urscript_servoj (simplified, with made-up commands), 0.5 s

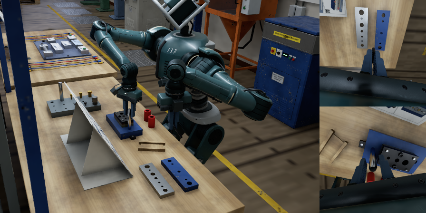R joints 106 7 -109 114 -82 68 72, 308 28 116, 0 0 -100, 51 -86 0, 29. L joints 139 97 -116 127 -79 111 -65, 287 400 239, -1 -1 -100, -99 16 0, 5. Torso joints 380. Base. Camera 800 1300 809, -41 -80 -43, -90 44 4
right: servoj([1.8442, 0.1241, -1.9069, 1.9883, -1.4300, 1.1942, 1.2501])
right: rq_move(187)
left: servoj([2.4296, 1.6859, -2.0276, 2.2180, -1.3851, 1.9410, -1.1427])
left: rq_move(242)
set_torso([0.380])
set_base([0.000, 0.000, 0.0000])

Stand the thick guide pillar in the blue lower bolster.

right: servoj([1.9129, 0.1607, -1.8205, 1.9969, -1.3294, 1.2671, 1.2145])
right: rq_move(152)
left: servoj([2.4299, 1.6850, -2.0277, 2.2177, -1.3850, 1.9409, -1.1423])
left: rq_move(255)
set_base([0.000, 0.000, -0.0001])
